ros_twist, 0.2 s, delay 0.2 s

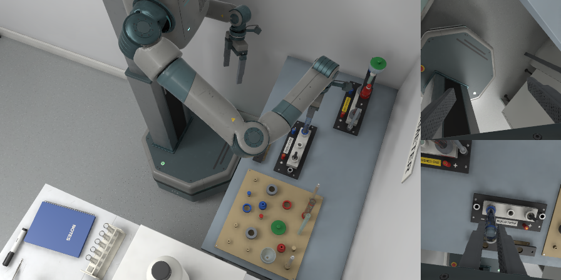R 578 -26 973, -1 0 -100, 1 -100 0, 21. L 199 117 837, 3 -39 -92, 71 -64 29, 128. Base. Camera 635 -850 2309, -24 38 -89, 91 41 -6

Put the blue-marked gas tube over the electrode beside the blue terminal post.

right_twist: {linear: {x: 0.000, y: 0.000, z: 0.000}, angular: {x: 0.00, y: -0.02, z: 0.00}}
right_gripper: {position: 0.038}
left_twist: {linear: {x: 0.000, y: 0.000, z: 0.000}, angular: {x: 0.00, y: 0.00, z: 0.00}}
left_gripper: {position: 0.128}
cmd_vel: {linear: {x: 0.000, y: 0.000}, angular: {z: 0.00}}
